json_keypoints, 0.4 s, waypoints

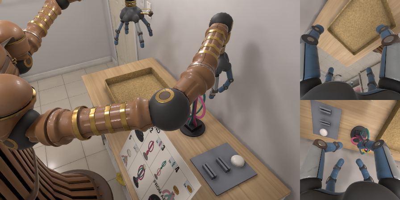R 801 -259 1096, 0 0 -100, 52 85 0, 69, tips 0 -44 179, 44 0 178, 0 45 178, -44 0 178. L 691 298 1152, 0 0 -100, 0 -100 0, 195, tips 0 110 179, 110 0 179, 0 -110 179, -110 0 179. Base. Camera 240 -827 1672, 33 70 -63, 89 -46 -4
{"right": {"points": [801.6, -259.3, 1216.2, 778.0, -296.9, 1096.1, 824.6, -220.7, 1096.3], "thumb": [0.0, -44.4, 179.0], "index": [44.4, 0.1, 178.4], "middle": [-0.2, 44.6, 178.4], "ring": [-43.9, 0.0, 178.5]}, "left": {"points": [691.7, 297.7, 1271.7, 691.5, 189.9, 1151.7, 691.4, 405.3, 1151.7], "thumb": [0.0, 109.7, 178.8], "index": [109.8, 0.0, 178.8], "middle": [0.0, -109.7, 178.9], "ring": [-109.8, 0.0, 178.8]}, "base": [0.0, 0.0, 0.000]}

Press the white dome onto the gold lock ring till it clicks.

{"right": {"points": [824.8, -396.3, 1179.3, 794.7, -429.6, 1059.3, 854.6, -362.3, 1059.4], "thumb": [0.0, -44.4, 179.3], "index": [45.0, 0.1, 178.4], "middle": [-0.2, 45.2, 178.4], "ring": [-44.4, 0.0, 178.4]}, "left": {"points": [691.8, 297.3, 1271.4, 691.6, 189.7, 1151.3, 691.5, 405.1, 1151.4]}, "base": [-0.1, 0.0, 0.000]}
